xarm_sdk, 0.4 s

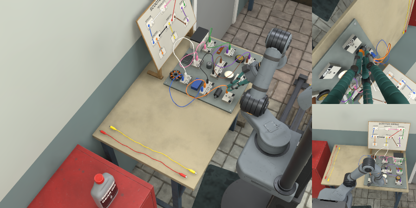R 370 -253 88, 58 31 -75, -12 95 30, 9. Base. Camera 2 911 1653, 34 -46 -82, -85 -52 -6
arm.set_servo_cartesian([370.0, -252.8, 87.6, 157.9, 35.9, 173.6])
arm.set_gripper_position(63)
base.move(0.0, 0.0, 0.0)

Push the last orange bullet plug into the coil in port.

arm.set_servo_cartesian([370.3, -252.6, 83.7, 158.3, 35.4, 173.7])
arm.set_gripper_position(60)
base.move(0.0, -0.1, 0.0)
